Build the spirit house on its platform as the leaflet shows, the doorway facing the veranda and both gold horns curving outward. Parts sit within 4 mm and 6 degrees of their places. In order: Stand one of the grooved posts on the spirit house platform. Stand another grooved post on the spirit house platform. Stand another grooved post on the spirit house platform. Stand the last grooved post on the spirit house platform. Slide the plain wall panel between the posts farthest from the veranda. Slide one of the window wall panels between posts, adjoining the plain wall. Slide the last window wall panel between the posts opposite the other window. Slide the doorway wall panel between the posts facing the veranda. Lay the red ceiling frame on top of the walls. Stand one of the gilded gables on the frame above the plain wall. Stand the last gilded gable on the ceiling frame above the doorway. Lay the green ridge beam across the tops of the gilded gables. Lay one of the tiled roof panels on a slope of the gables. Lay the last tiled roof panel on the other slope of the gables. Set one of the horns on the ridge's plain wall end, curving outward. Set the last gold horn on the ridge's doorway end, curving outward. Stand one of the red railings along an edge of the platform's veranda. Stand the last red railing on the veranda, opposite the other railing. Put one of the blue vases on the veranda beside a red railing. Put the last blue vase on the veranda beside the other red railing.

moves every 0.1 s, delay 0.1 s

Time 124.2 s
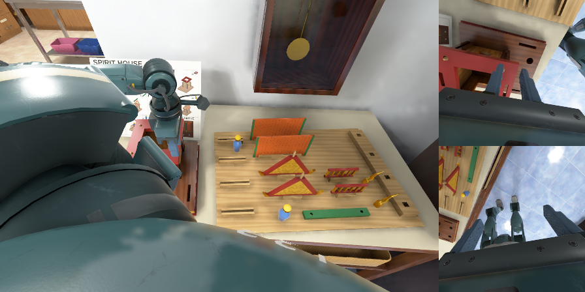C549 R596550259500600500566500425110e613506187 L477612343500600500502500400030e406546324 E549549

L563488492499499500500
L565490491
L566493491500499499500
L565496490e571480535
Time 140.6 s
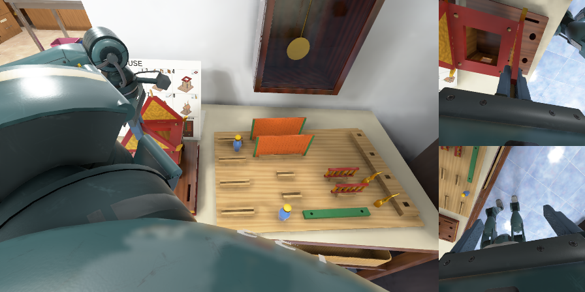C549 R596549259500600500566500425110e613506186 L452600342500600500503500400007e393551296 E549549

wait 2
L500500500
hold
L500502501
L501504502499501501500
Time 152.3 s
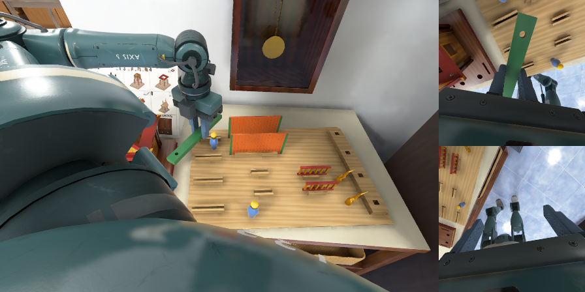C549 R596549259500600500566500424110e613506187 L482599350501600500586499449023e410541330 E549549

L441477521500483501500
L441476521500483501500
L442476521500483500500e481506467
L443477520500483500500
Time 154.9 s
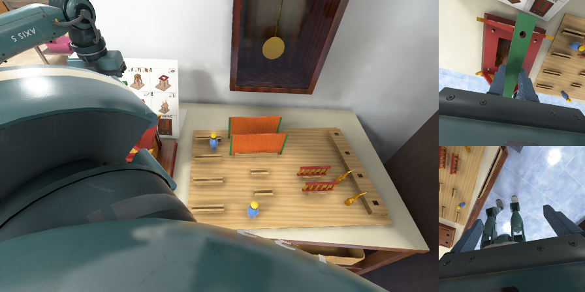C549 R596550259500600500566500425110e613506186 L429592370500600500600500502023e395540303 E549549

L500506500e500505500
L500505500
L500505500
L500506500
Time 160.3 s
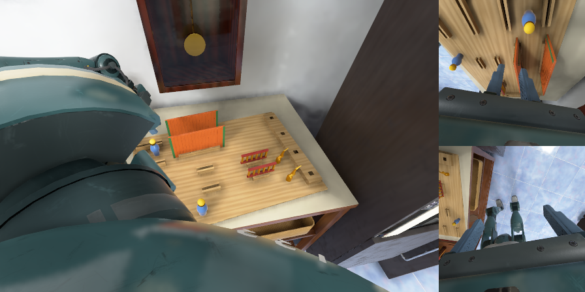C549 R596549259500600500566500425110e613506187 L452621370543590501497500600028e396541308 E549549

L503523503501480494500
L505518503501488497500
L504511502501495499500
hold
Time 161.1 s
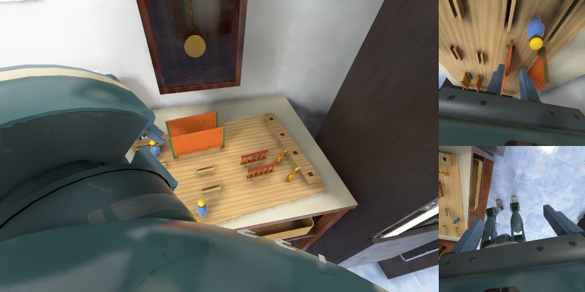C549 R596550259500600500566500425110e613507187 L454632371548587515471500596028e397544308 E549549

L511515498
L510517502
L509515503
L507513502500500501472e506505511
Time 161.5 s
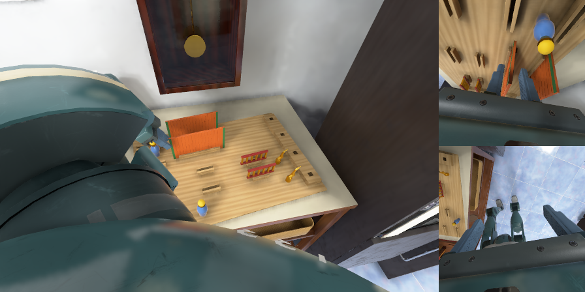C549 R596550259500600500566500425110e613506187 L459638371548587514471500596028e399545314 E549549

L504508501
L502504501
L501501500
hold
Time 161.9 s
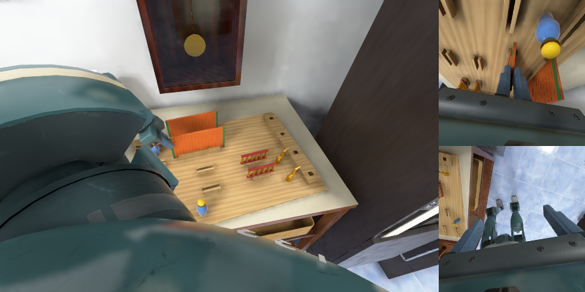C549 R596549259500600500566500425110e613506187 L460640371547587514471500596006e400545316 E549549

hold
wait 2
L500493500
L500485500
L500475500
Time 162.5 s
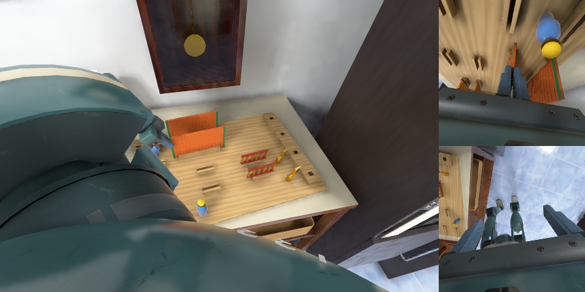C549 R596549259500600500566500425110e613506187 L460638371547587514471500596005e400544315 E549549

L499466499500500499500
L497456498e489492478
L494449496499501499500e488494474
Re500500500 L489444492497507499500e490496475
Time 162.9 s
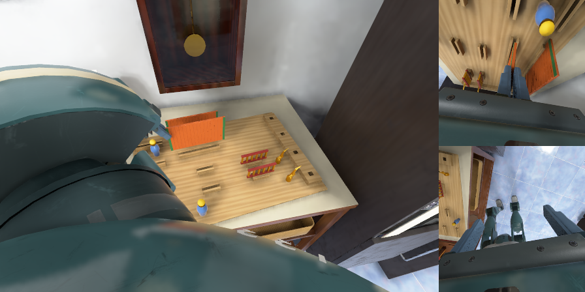C549 R596549259500600500566500425110e613506187 L459622371547587514471500596005e396540306 E549549

L484443488494513498500e492497481
Re499499500 L479444484493518498500e495497485
L474446481492519498500e498495491
Re499499500 L467448477491520499500e498494492
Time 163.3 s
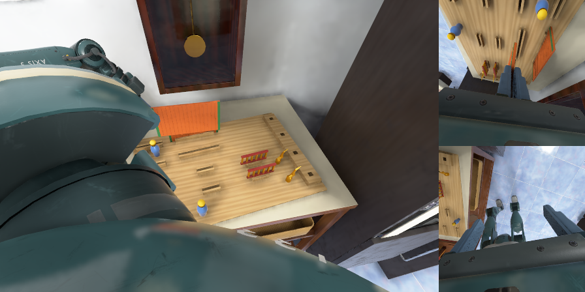C549 R596549259500600500566500424110e613506187 L451599365549587498491508599005e393538299 E549549

L463450475491521499500e499492495
L460453474491521500500
L458454474491521500500e501478497
L459459475492520501500e504463498
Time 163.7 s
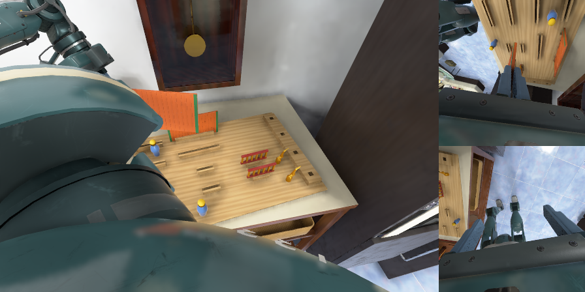C549 R596549259500600500566500424110e613506186 L435579355545585474519520596005e393533297 E549549

L459464478492519501500e507457498
L459470482493517502500e511456502
L457476486494516502500e513460503
L455484489495515503500e515464507
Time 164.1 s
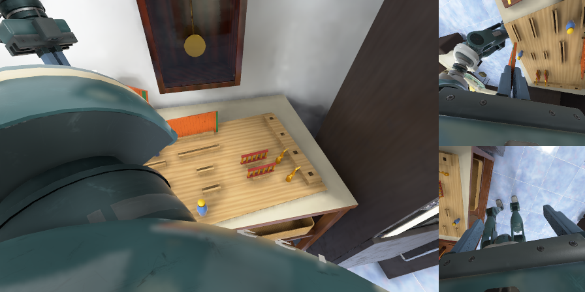C549 R596549259500600500566500424110e613506187 L418564346533583455542530585005e397515297 E549549

L452491492495515503500e518467513
L450498495495515504500e518474519
L448504499495515504500e516486524
L445512502495517505500e516494530
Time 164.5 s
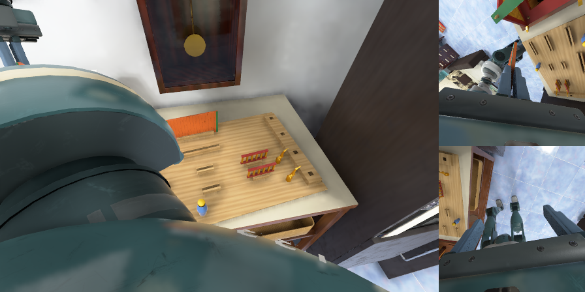C549 R596549259500600500566500425110e613506187 L398560343518580443558538572005e404505304 E549549

L442518505494518506500e517502536
L438522507495520507500e519508541
L436525508495521507500e516519539
L438524509496520508500
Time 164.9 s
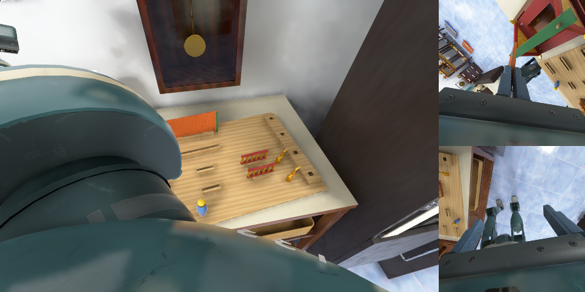C549 R596549259500600500566500425110e613506186 L374567346497576435571547552005e411508320 E549549

L445523509497518507500
L454524509497516506500
L465525510497514506500
L477527512498512505500
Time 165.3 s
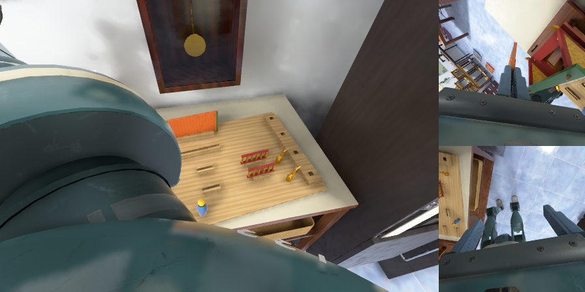C549 R596549259500600500566500425110e613506186 L353576349475572435577556531005e412522328 E549549

L487529512499509504500
L500531512500505503500
L511532512
L519529511500501500500
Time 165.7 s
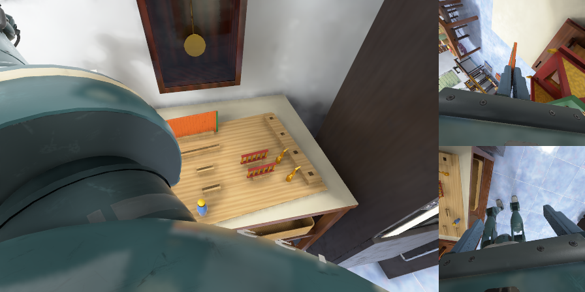C549 R596549259500600500566500425110e613506186 L350588354464569437577560523005e413530332 E549549

L523525509
L521519507
L517514505
L510507502
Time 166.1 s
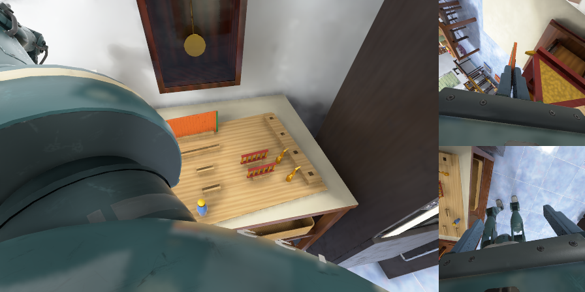C549 R596549259500600500566500425110e613506186 L358598358464569438577560522005e414532333 E549549

hold
hold
L500500500
hold
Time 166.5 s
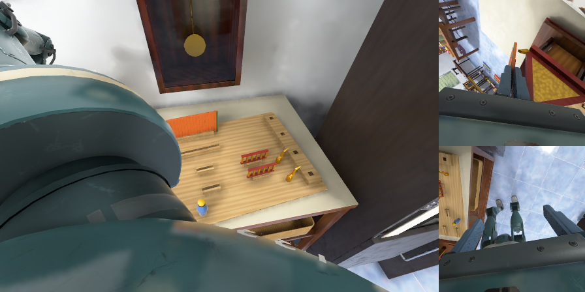C549 R596549259500600500566500425110e613506187 L360599358464570438577560522005e414532333 E549549

L502500501499500500500
L504499501
L506499501499499501500
L505500501
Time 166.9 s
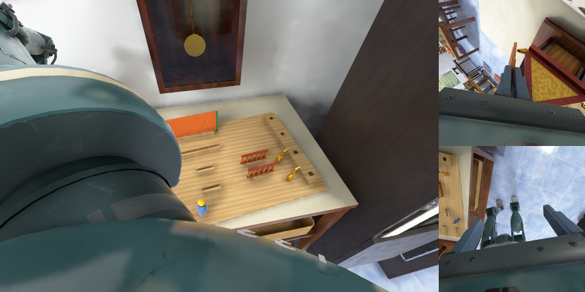C549 R596549259500600500566500425110e613506186 L361599359464569437577560522005e414532333 E549549

L505502501
L505503502
L505503502
L504503501
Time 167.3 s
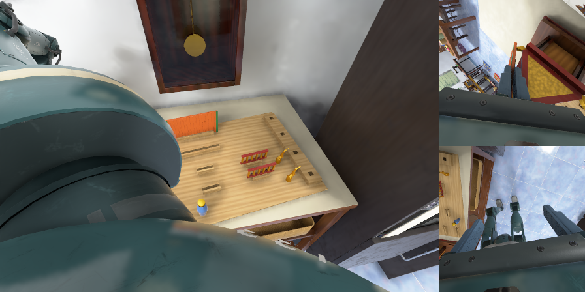C549 R596549259500600500566500425110e613506186 L363600359464569437576560522005e415532334 E549549

L504504501
L505504501
L505504501
L505503501
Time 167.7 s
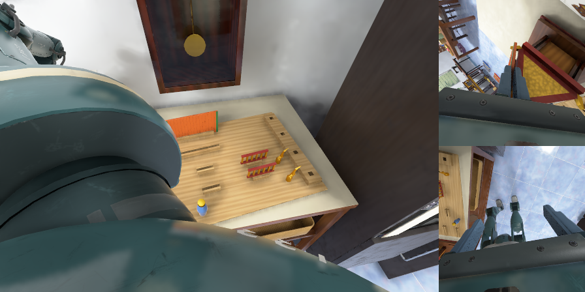C549 R596549259500600500566500425110e613506186 L365602360464569437576561522005e415533334 E549549

hold
hold
hold
L500500500500500500515
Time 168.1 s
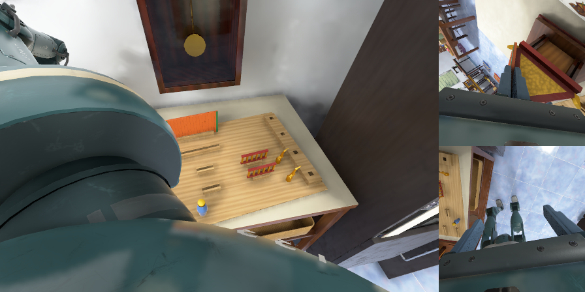C549 R596549259500600500566500425110e613506186 L366602360464569437577560522005e415533334 E549549

hold
hold
hold
L502497502
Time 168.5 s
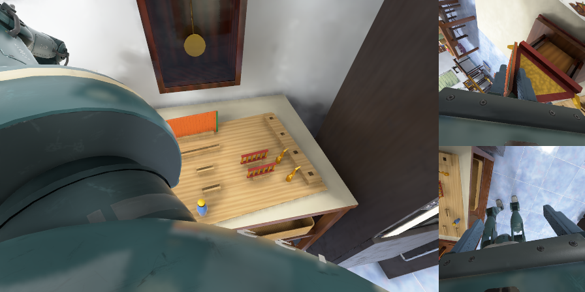C549 R596549259500600500566500425110e613506186 L366602360464569437577561522020e415533334 E549549

L505491508
L508486513
L509486514
L510491513502503499508
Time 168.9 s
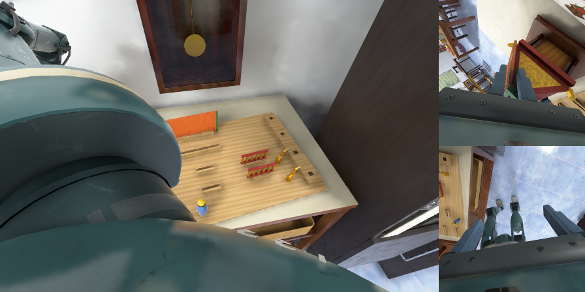C549 R596549259500600500566500425110e613506186 L368598365464569437577560522020e415534335 E549549

L513499511506510499500
L519506511510517499500
L527512513513522497500
L532514515515525495500e490469479
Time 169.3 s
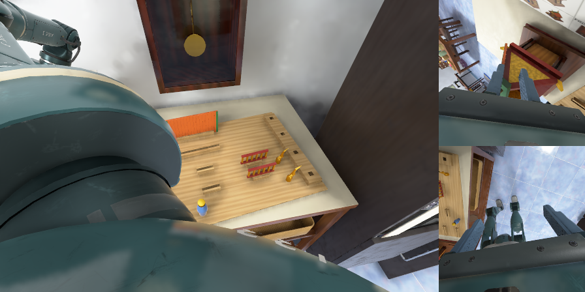C549 R596549259500600500566500425110e613506187 L376600370453576455582557512028e413522330 E549549

L535515516516526493500e490474478
L537515516516527492500e491479479
L538514516514528490500
L539513516513528489500
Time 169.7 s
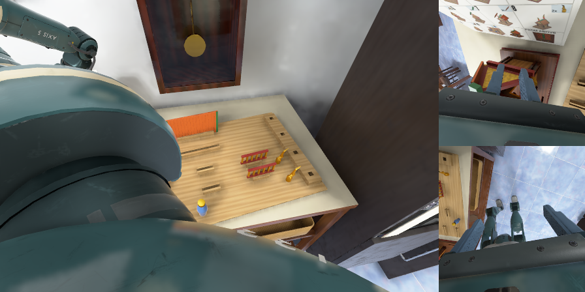C549 R596549259500600500566500425110e613506187 L391606376452588493588547490028e409513321 E549549

L539513516512527488500
L540514515511527487500
L540514514509527486500
L541513513508528485500
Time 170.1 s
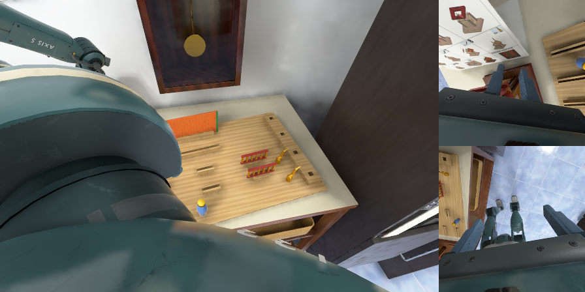C549 R596549259500600500566500425110e613506187 L408612383472593522586535462028e407512317 E549549

L542512513507528484500
L542513512505527484500e491516496
L541513511503527484500e490524498
L541514509501528484500e489532499
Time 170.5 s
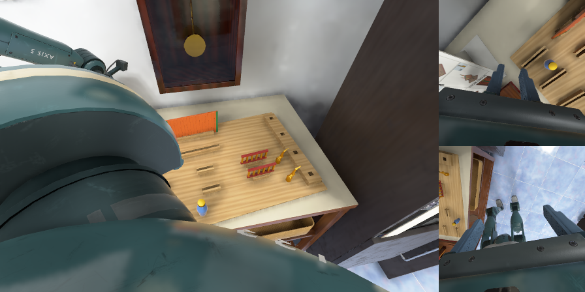C549 R596549259500600500566500424110e613506186 L425617387505594534571520432028e404518315 E549549

L540515508500528484500
L540516507499528484500
L537517506497527485500
L532517505497523487500
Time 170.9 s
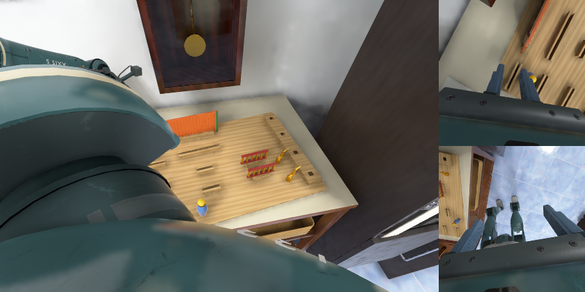C549 R596549259500600500566500425110e613506186 L441624390538589523542505409028e402533319 E549549

L522516504498515492500
L513513502499507496500
hold
L501502500
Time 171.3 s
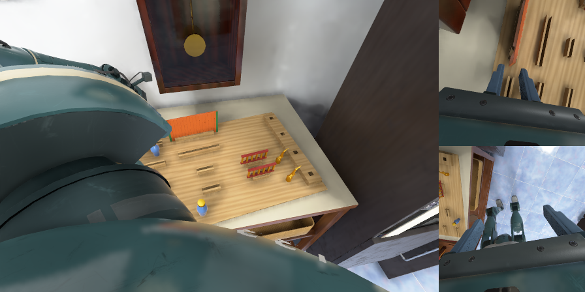C549 R596549259500600500566500425110e613506186 L448629391548586515529500404028e406539325 E549549

hold
hold
hold
L503506500500501500500
L506512501499501500500
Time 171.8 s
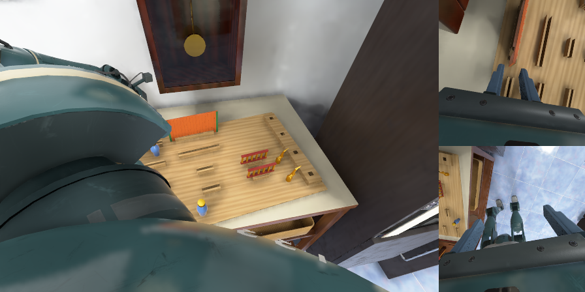C549 R596549259500600500566500425110e613506187 L448630392548586515529500404028e406539325 E549549

L509517502
L509518503
L509516502
L507512502500500501472
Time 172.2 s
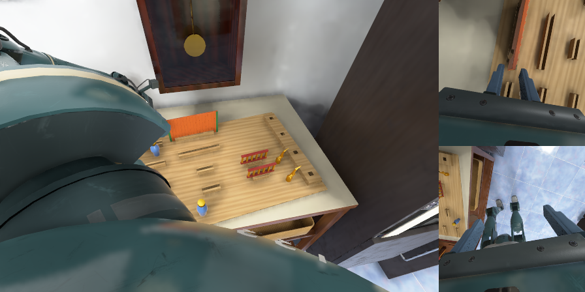C549 R596549259500600500566500425110e613506186 L452637392549586514529499404028e411541330 E549549

L504508501
L502504501500500500500
hold
L500500500
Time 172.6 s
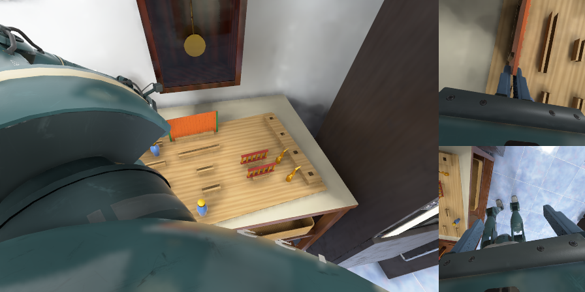C549 R596549259500600500566500425110e613506186 L453639393548587514529499404006e412542332 E549549

hold
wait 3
L500492500
L500485500
L502481498500499499500
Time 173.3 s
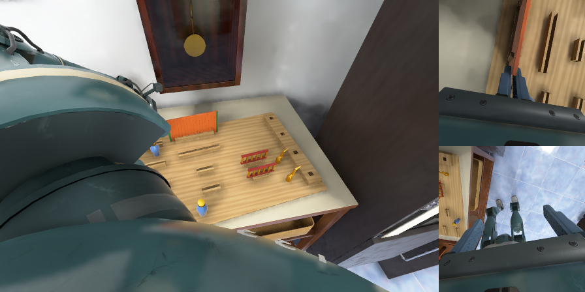C549 R596549259500600500566500425110e613506186 L453637393548587513529499404005e411541330 E549549

L505481496499498499500
L512480491497496498500
L518479487494493498500
L524474482493491497500e489494486
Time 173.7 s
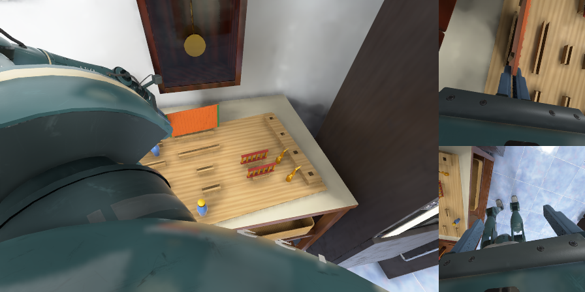C549 R596549259500600500566500425110e613506186 L456629390548586513533496406005e407538326 E549549

L529469478492489496500e490492486
L535463474490487494500
L538460470489486493500
L541457470489485493500
